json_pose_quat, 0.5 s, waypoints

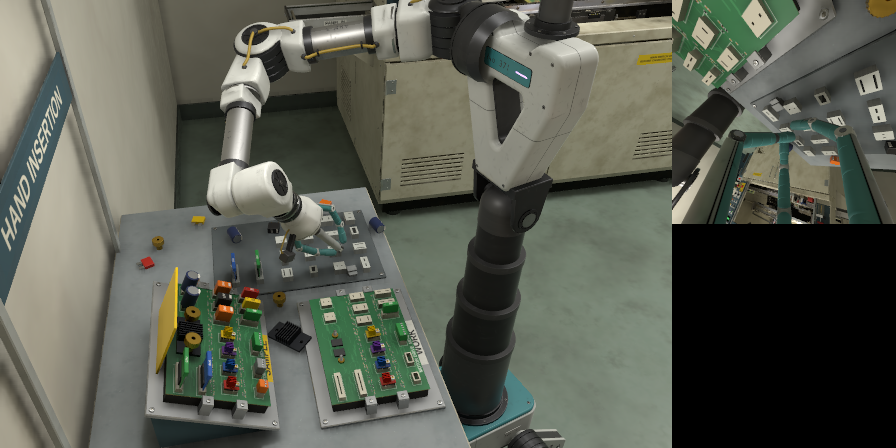R 312 -133 62, -59 -15 -80, 20 -98 3, 19, tips 0 13 191, 15 9 199, -15 9 200. Base. Camera 758 748 892, -35 -71 -61, -89 45 -1
{"arm": {"position": [0.312, -0.133, 0.062], "rotation": [0.048, 0.943, 0.091, -0.316], "gripper": 0.019, "thumb": [0.000, 0.013, 0.191], "index": [0.015, 0.009, 0.199], "middle": [-0.015, 0.009, 0.200]}, "base": [0.000, 0.000, 0.000]}

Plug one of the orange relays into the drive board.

{"arm": {"position": [0.292, -0.201, 0.060], "rotation": [-0.004, 0.858, 0.391, -0.332], "middle": [-0.015, 0.008, 0.200]}}
